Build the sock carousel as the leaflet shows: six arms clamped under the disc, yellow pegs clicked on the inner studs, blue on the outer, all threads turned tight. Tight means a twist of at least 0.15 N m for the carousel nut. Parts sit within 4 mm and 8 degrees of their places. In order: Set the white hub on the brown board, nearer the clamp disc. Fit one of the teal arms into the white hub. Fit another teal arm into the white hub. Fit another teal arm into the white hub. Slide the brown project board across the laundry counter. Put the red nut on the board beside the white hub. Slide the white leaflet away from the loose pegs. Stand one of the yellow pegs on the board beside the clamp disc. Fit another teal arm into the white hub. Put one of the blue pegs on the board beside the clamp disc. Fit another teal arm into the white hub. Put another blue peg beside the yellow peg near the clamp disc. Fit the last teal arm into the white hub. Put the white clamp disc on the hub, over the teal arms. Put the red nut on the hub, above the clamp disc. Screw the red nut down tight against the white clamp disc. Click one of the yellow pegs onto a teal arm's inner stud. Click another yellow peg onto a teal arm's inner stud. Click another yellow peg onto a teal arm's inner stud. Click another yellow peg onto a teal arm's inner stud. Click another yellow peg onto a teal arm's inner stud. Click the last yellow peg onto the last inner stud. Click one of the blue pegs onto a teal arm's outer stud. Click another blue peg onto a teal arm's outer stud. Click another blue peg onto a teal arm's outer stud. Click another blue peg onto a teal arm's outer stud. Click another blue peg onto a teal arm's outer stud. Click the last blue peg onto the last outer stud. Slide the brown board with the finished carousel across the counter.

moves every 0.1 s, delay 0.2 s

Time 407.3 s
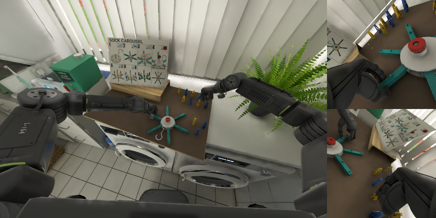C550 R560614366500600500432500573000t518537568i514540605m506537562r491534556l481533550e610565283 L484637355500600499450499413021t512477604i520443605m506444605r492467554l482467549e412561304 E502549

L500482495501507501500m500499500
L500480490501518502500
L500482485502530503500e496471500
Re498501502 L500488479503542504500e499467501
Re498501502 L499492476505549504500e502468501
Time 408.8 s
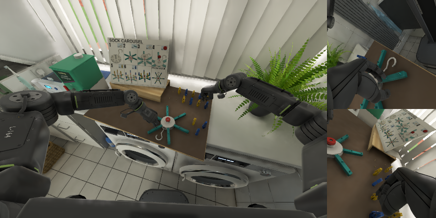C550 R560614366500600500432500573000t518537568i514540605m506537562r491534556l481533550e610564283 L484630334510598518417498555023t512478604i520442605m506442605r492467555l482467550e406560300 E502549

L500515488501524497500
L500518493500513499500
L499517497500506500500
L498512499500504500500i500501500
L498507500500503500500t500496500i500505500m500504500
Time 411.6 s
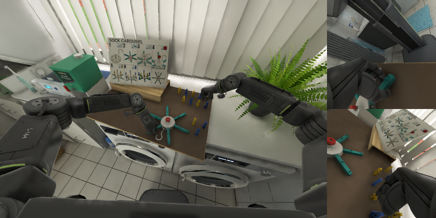C550 R560614366500600500432500573000t518537568i514540605m506537562r491534556l481533550e610564283 L484637329522597513450499586023t512478604i519443605m505443605r492467555l482467550e411567302 E502549

hold
hold
hold
L512499493498485503500
L524498486496470506500
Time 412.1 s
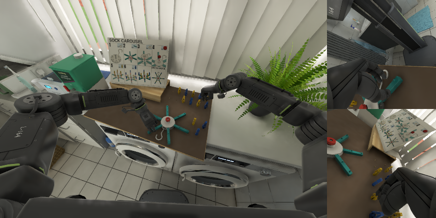C550 R560614366500600500432500573000t518537568i514540605m506537562r491534556l481533550e610564283 L484630329521597513450499586024t512479605i520442605m505443605r492467555l482467550e409564302 E502549

L537498480493455507500e503486504
L543498476490446507500
L544498476488444505500
L543499477488445503500
L536503480490454501500e530470515
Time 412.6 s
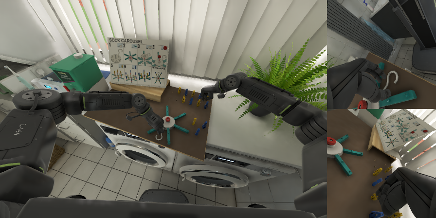C550 R560613366500600500432500573000t518537568i514540605m506537562r491534556l481533550e610564283 L493630324507599514419498558024t512479605i520442605m505443605r492467555l482467550e411560303 E502549

L528508483492464499500e529478513
L518514488494477498500e522492509
L509517492
L502516495498497499500
L498511497500501499500t500498500i500501500
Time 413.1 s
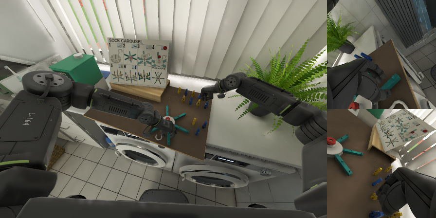C550 R560614366500600500432500573000t518537568i514540605m506537562r491534556l481533550e609564283 L506633317499600502400499501024t512479605i520442605m505443605r492467555l482467550e421550309 E502549

L498506498t500494500i500505500m501504501
hold
L499501499500501500500i500504500m500505500
Lt500496499i499502500m500502499
Lt500499500i500502500m500502500
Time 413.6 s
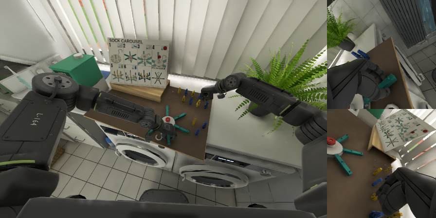C550 R560614366500600500432500573000t518537568i514540605m506537562r491534556l481533550e610564283 L507638316500600500400500499016t512474605i520446605m506445606r492467555l482467550e423553309 E502549

Lt500501500i500501500m500501500
Lt500501500
Lt500502500i500499500m500499500
Lt500506500i500495500m500495500
Lt500505500
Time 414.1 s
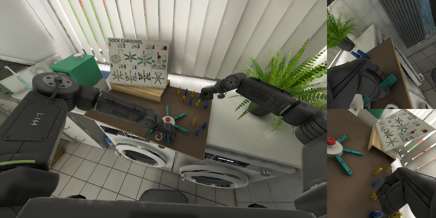C550 R560614366500600500432500573000t518537568i514540605m506537562r491534556l481533550e609564283 L507638316500600500400500499013t513474605i520448605m505448605r492467555l482467550e423552309 E502549

Lm500496500
hold
hold
L500498498
L499488498
L499476498
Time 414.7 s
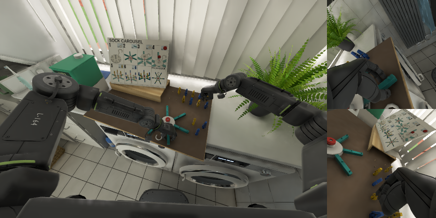C550 R560614366500600500432500573000t518537568i514540605m506537562r491534556l481533550e609564283 L507638316500600500400500499024t512479604i520443605m506442605r492467555l482467550e423552309 E502549

L499476498
L500484498
L500493498
hold
hold
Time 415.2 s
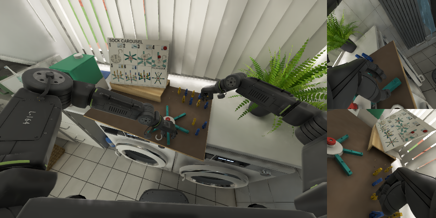C550 R560614366500600500432500573000t518537568i514540605m506537562r491534556l481533550e610564283 L507631316500600500400500499024t512479604i520443605m506442605r492467555l482467550e421548309 E502549

L499493505500487500500t500501500i500499500m500499500
L499487512500474501500t500506500i500494500m500494500
L499482519500460500500
L499481525501452500500
L499484529501446499500
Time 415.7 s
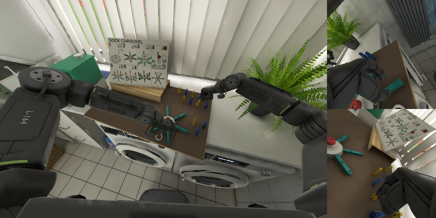C550 R560614366500600500432500573000t518537568i514540605m506537562r491534556l481533550e609564283 L507629318499600500401499488027t512480604i520441606m506440606r492467555l482467550e420548308 E502549

L499488531502444499500
L500493530502443499500e515523505
L500496529502444499500e525518508
L500498529501444500500e537504512
L499499528501445500500e545488514
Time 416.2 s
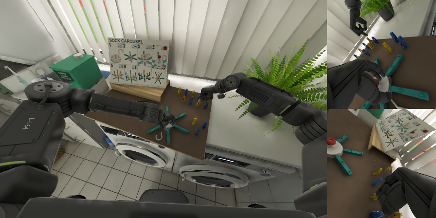C550 R560614366500600500432500573000t518537568i514540605m506537562r491534556l481533550e610564283 L507624329499600499433498426035t512484604i520437606m506436606r492467555l482467550e419558308 E502549

L499499525501449501500e551474514
L499499522502455501500e548471511
L499498515502469501500e537477506
hold
hold
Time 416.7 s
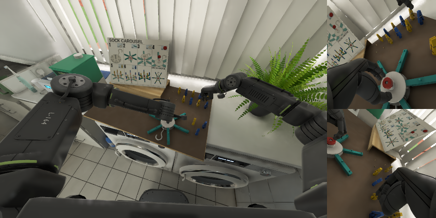C550 R560614366500600500432500573000t518537568i514540605m506537562r491534556l481533550e609564283 L507624340500600499501499400035t512484604i520437606m506436606r492467555l482467550e435553312 E502549

hold
hold
hold
L499505500
Re498501503 L498511500e504501500
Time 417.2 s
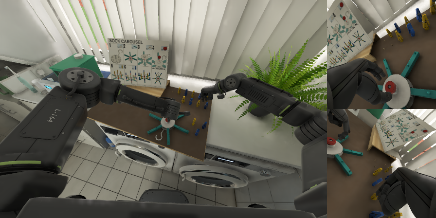C550 R560614366500600500432500573000t518537568i514540605m506537562r491534556l481533550e609564283 L507624342500600500516500401035t512484604i520437606m506436606r492467555l482467550e440551313 E502549

L498515500e506502501
L498516500t500496500i500504500m500503500e507500500
L498512500t500494500i500506500m500506500e506502501
L499509499t500494500i500506500e504503501
L499504499t500495500i500506500m500506500e502502500
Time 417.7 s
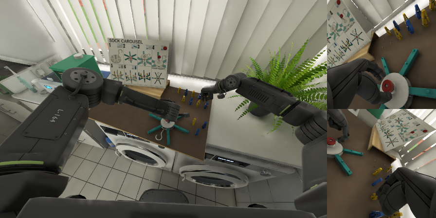C550 R560614366500600500432500573000t518537568i514540605m506537562r491534556l481533550e609564283 L507628343500600500515500401034t512484604i520438606m506437605r492467555l482467550e442551313 E502549

Lt500501500i500506500m500506500
Li500502500m500506500
R499499499 Lt500497499i499502499m500501499
Lt501489498i499504499m500502499l500500499
Lt502482496i499507498m499505497r500500498l500500498
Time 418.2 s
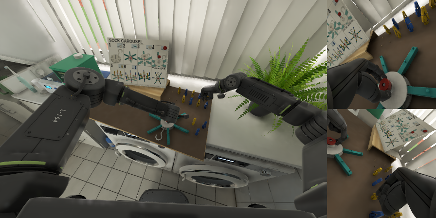C550 R560614366500600500432500573000t518537568i514540605m506537562r491534556l481533550e609564283 L506630343500600500515500401024t512481605i521445606m506445606r492467555l482467550e443551313 E502549

Lt502482495i499508497m499507497
Lt501483495i498509497m500508497r500500497l501500498
Ll501499498
Lt501487497i499508498m500506498r500500498
Lr500500498l500500498
Lr499500498l500500498
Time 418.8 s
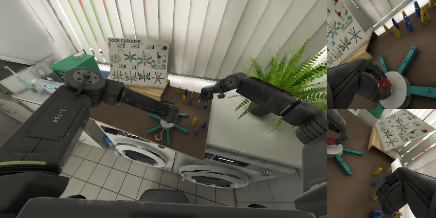C550 R560614366500600500432500573000t518537568i514540605m506537562r491534556l481533550e609564283 L506630343500600500515500401020t513479604i520446605m505445605r492467551l483466546e443551313 E502549

L498499499r499500498
hold
Li498507498r500499498l500500498
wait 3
L499500499t501480494i498510497m500509497r500499500l500499500
L499502499t502477493i498512497m500510496
L499504499t502477492i498512496r500499499
L498505499m499510496r500499499
L498506499t502474490i498513495m499512495
Lt503471489i498514495m499513494
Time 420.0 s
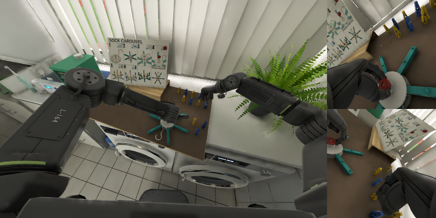C550 R560614366500600500432500573000t518537568i514540605m506537562r491534556l481533550e609564283 L506630343500600500515500401020t512478604i520446606m506446605r492465548l482465543e442551314 E502549

L498505499499505500500t503469487i498516495m499514494
L498504499499513500500
L498504499499522500500m500514494
L498504499500526500500i497515494
L499504499500529500500
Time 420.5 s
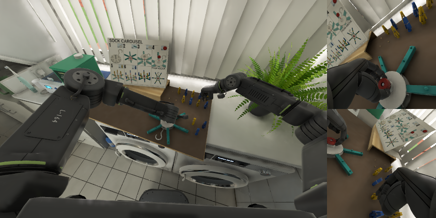C550 R560614366500600500432500573000t518537568i514540605m506537562r491534556l481533550e609564284 L506631343500600500510500401018t512477604i521447605m504446605r492464547l482465543e441551314 E502549

L499504499500529500500
L499504499500530500500
L498504499500530500500
L498503499500530499500
L498504499500530499500
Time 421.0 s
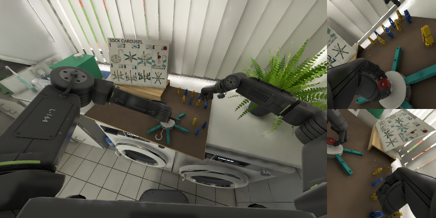C550 R560614366500600500432500573000t518537568i514540605m506537562r491534556l481533550e609564284 L507631343499600500472500404018t514477604i521447605m505446605r492464547l482465543e434549313 E502549

L499504499500530500500
L499504499500530500500t499470487i496516494m500513495
L499504499500530500500
L499503499500530500500t497470487
L499504498500530500500
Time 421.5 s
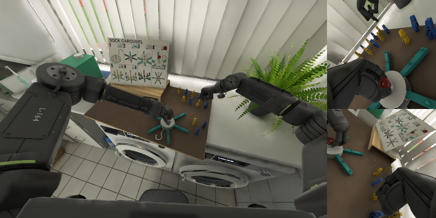C550 R560614366500600500432500573000t518537568i514540605m506537562r491534556l481533550e610564284 L507631343499600500436500423018t516477604i520446605m504447604r492464547l482465543e430546312 E502549

L499504498500529500500t495471488
L499503499500522499500
Lt494471488
L498503499500506500500
L498503499t491471487
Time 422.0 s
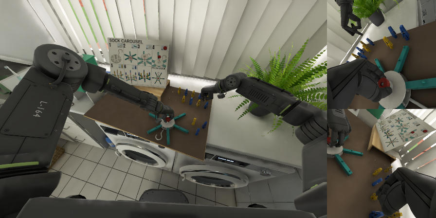C550 R560614366500600500432500573000t518537568i514540605m506537562r491534556l481533550e610564284 L507631343500600500411500454018t518477604i518446605m504447604r492464547l482465543e438535311 E502549

hold
Lt489471487
hold
L499500499500500500500
Lt487471487
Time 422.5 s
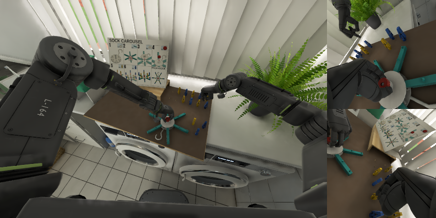C550 R560614366500600500432500573000t518537568i514540605m506537562r491534556l481533550e609564284 L507631343500600500409500458017t519477604i518446605m504448604r492464547l482465543e441532311 E502549

hold
hold
Lt496472488i499515494m500516493
Lt503473489i499512495
Lt506479494i500507498m500514495
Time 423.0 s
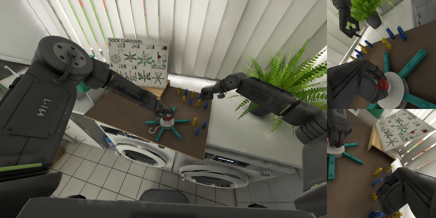C550 R560614366500600500432500573000t518537568i514540605m506537562r491534556l481533550e609564283 L507631343500600500410500457017t504476603i519449605m505444606r492464547l482465543e441532311 E502549

Lt503493499i500501500m500505499
Lt502500500i499498501m500499500
Lt501501500i500497500
Lt501501500i500496500m500498500
Lt501502500i499496500m500498500
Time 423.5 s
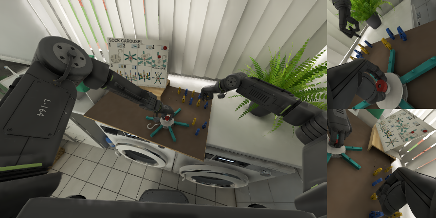C550 R560614366500600500432500573000t518537568i514540605m506537562r491534556l481533550e610564283 L507631343500600500409500458019t501478603i519450605m505442606r492464547l482465543e441532311 E502549

Lt503505500i499493500m500495499r500500501l500500501
Lt507507501i500490501m500494499r500502503l500501503
Lt508505502m500497500r500501505l500501502
Lt507503501m500499500r500501503l501501504
L499498498t505501501i501498500r500500502
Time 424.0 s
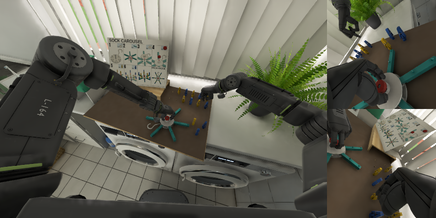C550 R560614366500600500432500573000t518537568i514540605m506537562r491534556l481533550e610564283 L507631343500600500409500458033t506484603i519440605m505436605r492466549l482466545e441532311 E502549

L499491498t503500500r500500502l500501503e501493498
L498482498l500501502e490494497
L498480497500496500500r500500502l500500502e483497497
L499482495499490500500e474508498
L499489496500479500500r500500502e463529500
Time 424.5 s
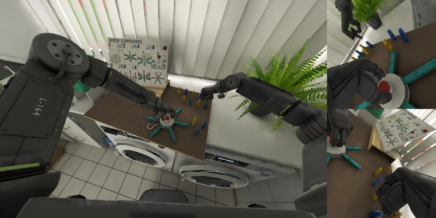C550 R560614366500600500432500573000t518537568i514540605m506537562r491534556l481533550e609564283 L506627343500600500410500457036t512485604i520437605m505436605r492466553l482468549e440530310 E502549

L499496498500468500500e465540501
L498499502502470499500
L498499503502480499500
L499499501
hold
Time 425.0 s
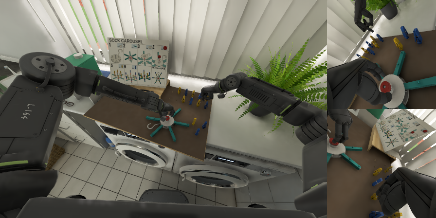C550 R560613366500600500432500573000t518537568i514540605m506537562r491534556l481533550e610564283 L506625342499600499427499432036t512485604i520437605m505436605r492466555l482467550e428540310 E502549

hold
hold
L498504503500499499500
L498508506
L498512507
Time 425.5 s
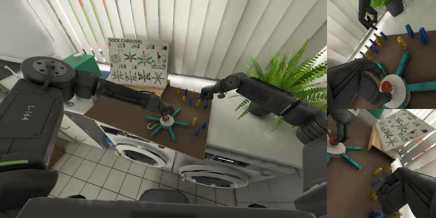C550 R560614366500600500432500573000t518537568i514540605m506537562r491534556l481533550e610564283 L506625343500600500430500428036t512485604i520437605m505436605r492466555l482467550e427542310 E502549

L498513505t500497500i500503500m500503500
L498511502t500495500i500505500m500505500
L499508500i500505500m500505500
Lt500496500i500505500m500505500
Lt500496500i500505500m500505500
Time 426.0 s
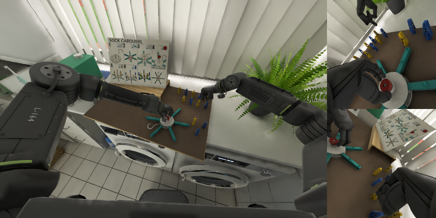C550 R560614366500600500432500573000t518537568i514540605m506537562r491534556l481533550e610564283 L506629345500600500431500428029t512482604i520440605m505440605r492466555l482467550e427546310 E502549

Lt500496500i500505500m500505500
Lt500501500m500505500
Lt500496499i500502499m500502499
Lt501488497i499505498m500504498r500500498l500500498
Lt502481495i499507498m500506497
Lt502481495i499508498m500507497r500500497l501500498
Li499509498m499508497l501500498
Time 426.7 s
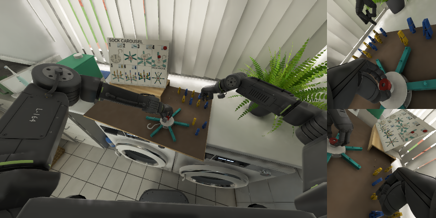C550 R560614366500600500432500573000t518537568i514540605m506537562r491534556l481533550e609564283 L506630345500600500431500428022t512480604i520446605m505445605r492466555l482467550e427547311 E502549

Lm499509497r500500498
Li498509497r500500498l500500498
Lr500500498l500500498
hold
Lr500500498l500500498
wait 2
L500501499t502474491i498513496m500512495r499499499l500499499
L500502499t503470488i498514495m500514494
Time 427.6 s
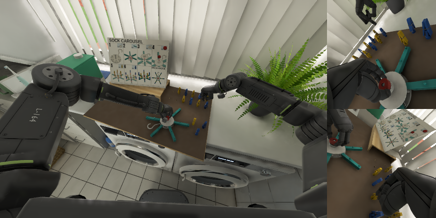C550 R560614366500600500432500573000t518537568i514540605m506537562r491534556l481533550e610564283 L506630345500600500431500428020t513478604i520446605m505446605r492466549l482467544e427547311 E502549

L499504499t503469487i498516494m500515493
L499506499r500499499l500499499
L499505499
hold
L499504499500503500500
L499504499500508500500
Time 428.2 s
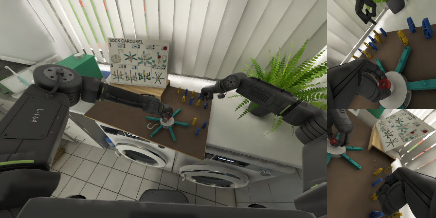C550 R560614366500600500432500573000t518537568i514540605m506537562r491534556l481533550e610564284 L506630346501600500431500428019t513478604i521447605m507446605r492465547l482465543e428547311 E502549

L499504498500513500500
L500504498500516500500
L500504498500517500500
L500504498500517500500
L500504497500518500500t498469487i497515495m498513495r500499499
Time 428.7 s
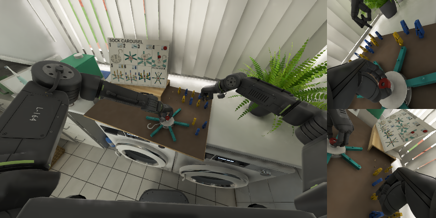C550 R560614366500600500432500573000t518537568i514540605m506537562r491534556l481533550e610564284 L506631346501600500422501438018t516478604i520447605m506447604r492465547l482465543e429545311 E502549

L500504497500516500500
L499503498500511500500
L499503499t495470487
hold
hold
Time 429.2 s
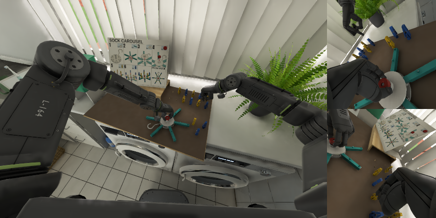C550 R560614366500600500432500573000t518537568i514540605m506537562r491534556l481533550e610564283 L506631345501600500411501455018t518477604i519446605m504448604r492464547l482465543e438534311 E502549

Lt493469487i499516494m501511495
hold
L499500498500500500500t492469487
hold
Lt491469486i497515494
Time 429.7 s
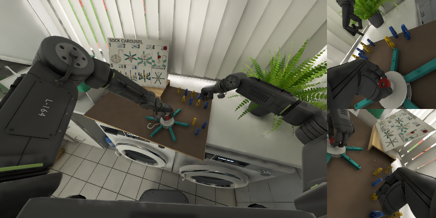C550 R560614366500600500432500573000t518537568i514540605m506537562r491534556l481533550e610564284 L506631346501600500411501455018t518478604i521447605m505448604r492464547l482465543e442532311 E502549

hold
hold
Lt500480493i498509497m499511496
Lt505496500i500501500m500504499
Lt507502501i500498501m500501500
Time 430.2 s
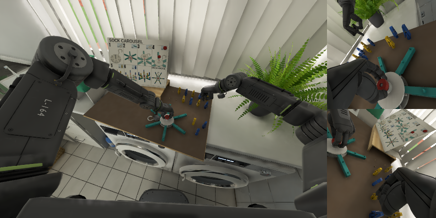C550 R560614366500600500432500573000t518537568i514540605m506537562r491534556l481533550e610564283 L506630346501600500411501455017t505476603i520449605m506444605r492464547l482465543e441532311 E502549

Lt506502501i500497501m500500499
Lt504502500i500497500m500499500
Lt502502500i500496500m500499500
Lt501506500i500492500m500495500r500500501l500500501
L499500498i500492500m500492500r500503503l500502504
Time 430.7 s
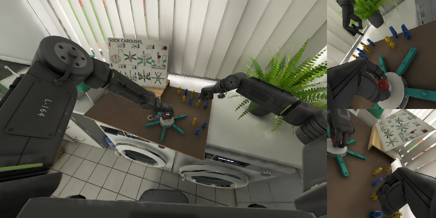C550 R560614366500600500432500573000t518537568i514540605m506537562r491534556l481533550e609564283 L506631345501600500411500455024t511480604i521446605m506442605r492464547l482465543e441532311 E502549

Lm500494500r500501504l500501503
Lm500498500r500501503l501502503
L500498497t501500500i499499500m500501500r500500505l501501504
L500491497e498495498
L499485496500498500500r500500504e488497498
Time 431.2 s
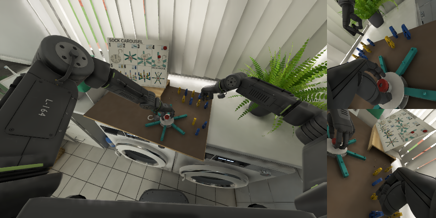C550 R560614366500600500432500573000t518537568i514540605m506537562r491534556l481533550e610564283 L506631346501600500411500455037t512485604i521437605m506435605r492466551l482467546e442531311 E502549

L499483495500493500500e476504498
L499484496500488500500l500500501e467515499
L499487498500481500500e467525500
L498491499501470501500e472529500
L498495500501459500500e484532502
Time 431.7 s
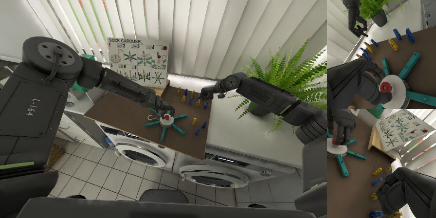C550 R560614366500600500432500573000t518537568i514540605m506537562r491534556l481533550e609564283 L506625345500600499415500448036t513485604i520437605m506436605r492466556l482468550e435532310 E502549

L499497501502451500500
L500499501502448499500
L500500500501447500500e523519507
L500502499501449500500e531510507
L500502498500453500500
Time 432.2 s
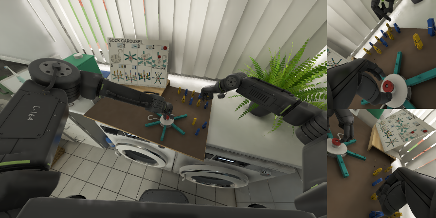C550 R560614366500600500432500573000t518537568i514540605m506537562r491534556l481533550e610564283 L506624345500600499459499409036t513485604i520437605m506436605r492466556l482468550e429543311 E502549

L500501498501462501500e533506505
L499501498500475501500
hold
hold
hold
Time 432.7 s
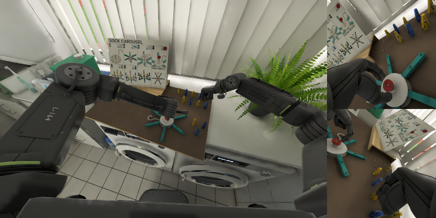C550 R560614366500600500432500573000t518537568i514540605m506537562r491534556l481533550e609564283 L506625345500600500513500401036t513485604i520437605m506436605r492466556l482468550e440548313 E502549

hold
L499503502501500500500
L498507504
L497511504
L497513503t500497500i500503500m500503500
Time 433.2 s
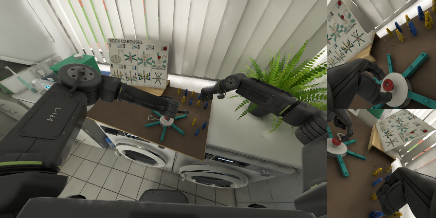C550 R560614366500600500432500573000t518537568i514540605m506537562r491534556l481533550e609564283 L506626346500600500515500401036t513485604i520437605m506436605r492466556l482468550e441548313 E502549

L498511501t500495500i500505500m500505500
L499508500i500505500m500505500
Lt500496500i500505500m500505500
Lt500496500i500505500m500505500
Lt500501500i500505500m500506500
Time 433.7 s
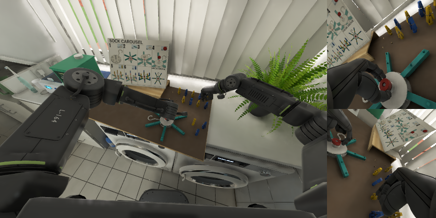C550 R560614366500600500432500573000t518537568i514540605m506537562r491534556l481533550e609564283 L505630347500600500515500401027t513481604i520442605m506441605r492466556l482468550e442551313 E502549

Lm500506500
Lt500495499i500502499m500502499
L499500498t501486497i500504498m499503497r500500498l500499498
Lt501480495i499507498m499506497l501500498
Li499508498m499508497r500500497l501500498
